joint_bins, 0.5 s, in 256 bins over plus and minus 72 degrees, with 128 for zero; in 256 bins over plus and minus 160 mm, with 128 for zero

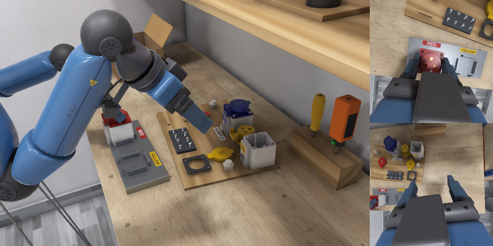R joints 18 2 142 16 -110 -16, 461 -279 288, 58 8 -81, 14 -99 0, 79. L joints -30 -21 130 -14 -84 29, 373 107 115, 47 0 -88, 0 -100 0, 58. Torso joints 830. Base. Camera 264 -786 614, 28 79 -54, 92 -38 -7

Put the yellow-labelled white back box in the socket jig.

111 133 106 113 143 141 214 143 132 142 135 115 109 158 128 128 128 128
